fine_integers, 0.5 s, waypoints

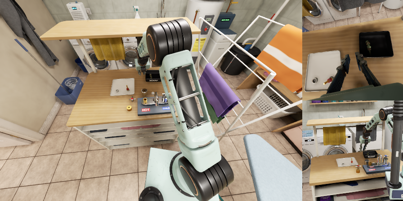R 668 323 111, 46 17 -87, 37 -93 1, 24. Camera -7 146 645, 60 9 -80, 15 -99 0
66818,32286,11126,-29040,-5678,-7705,2365

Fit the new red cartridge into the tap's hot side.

54881,43030,11449,-29797,-7585,-3211,2366
